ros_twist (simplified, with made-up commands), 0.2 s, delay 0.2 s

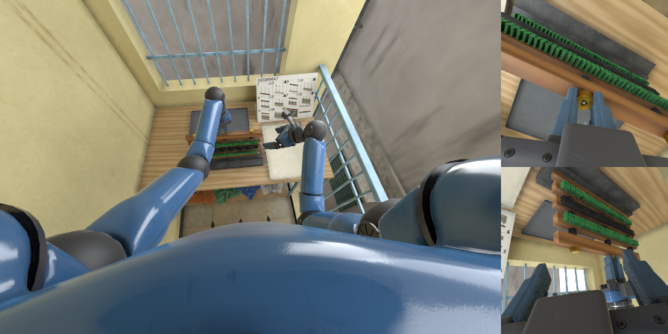R 535 -151 364, 46 51 -73, -75 66 -1, 94. L 652 82 290, 0 0 -100, -28 96 0, 20. Base. Camera 93 -7 988, 44 -4 -90, -10 -100 0

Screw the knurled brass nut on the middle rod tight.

right_twist: {linear: {x: 0.000, y: 0.000, z: 0.000}, angular: {x: 0.00, y: 0.00, z: 0.00}}
right_gripper: {position: 0.094}
left_twist: {linear: {x: 0.001, y: 0.000, z: 0.000}, angular: {x: 0.00, y: -0.01, z: -0.06}}
left_gripper: {position: 0.031}
cmd_vel: {linear: {x: 0.000, y: 0.000}, angular: {z: 0.00}}
